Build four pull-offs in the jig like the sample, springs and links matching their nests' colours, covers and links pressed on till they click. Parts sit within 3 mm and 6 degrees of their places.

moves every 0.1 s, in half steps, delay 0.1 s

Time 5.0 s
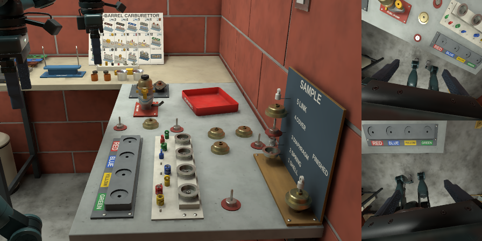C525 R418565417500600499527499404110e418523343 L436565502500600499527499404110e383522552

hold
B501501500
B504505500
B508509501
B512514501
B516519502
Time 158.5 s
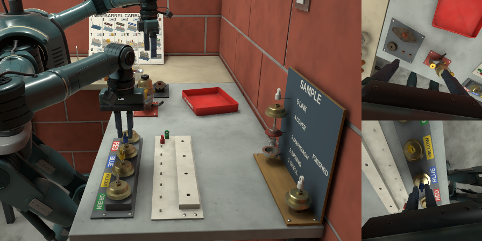C525 R462608456500600500400500496016e420560395 L469580583500600499530499405110e414537632

R500468503500498500503
R510464513500492500500
R525472529500486500500
R546488555500478500500
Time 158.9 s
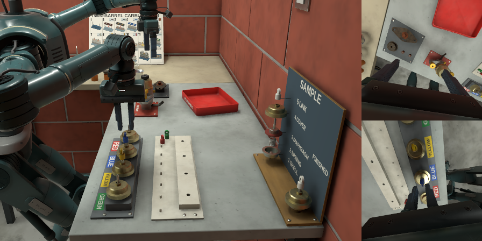C525 R465602459500600500400500491019e425559397 L469580583500600499530499405110e414537632

R560506573500472500500e594484549
R567530581500468500500e595486557
R566548578500468500500e587494561
R558560566501470498500e569508555
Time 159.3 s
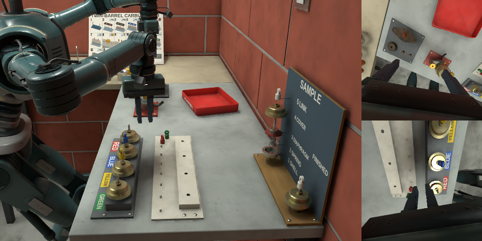C525 R478607474500600499405499470019e444556408 L469580584500600500530499405110e414537632

R548558556501472498500e555512550
R533546540501480498500e536510535
R520530523501488498500e520508520
R510514510e507500508
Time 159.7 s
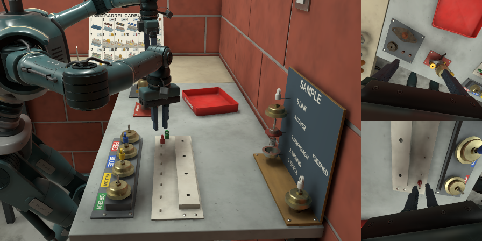C525 R485616483500600500410500456019e453558416 L469580584500600499530499405110e414538632

Re502498501
R500500500500500500500
hold
hold
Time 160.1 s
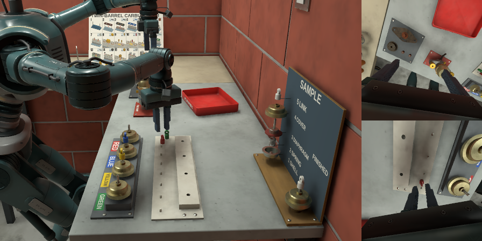C525 R486617484500600500411500455019e453558416 L469580583500600499530499405110e414537632

hold
R500516500
R500530500
R500536500
R500530500500500500481
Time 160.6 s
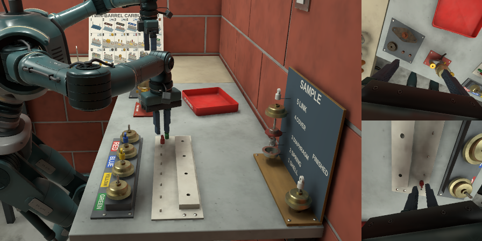C525 R486621484500600500411500455019e453560416 L469580583500600499530499405110e414537632

R500520500
hold
hold
R500486500500502500500
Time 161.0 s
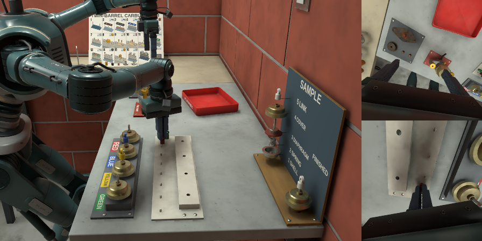C525 R486624484500600500411500455004e454560416 L469580584500600499530499405110e414537632

R497468498500508500500
R480448490500518500500
R459440481500526500500
R437444474500532500500
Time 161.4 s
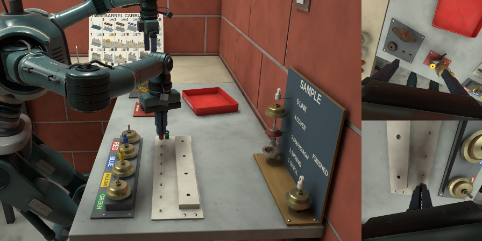C525 R483616482500600500407500463004e451558413 L469580584500600499530499405110e414537632

R421452468500536500500
R418462466499536502500
R429468468500532503500
R449476478500522503500
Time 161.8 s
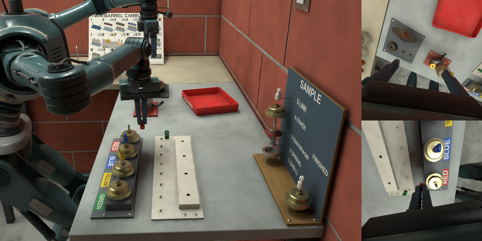C525 R468607476501600500401501487004e440557405 L469580583500600499530499405110e414537632

R468484486499514502500
R485494494
hold
R500500500
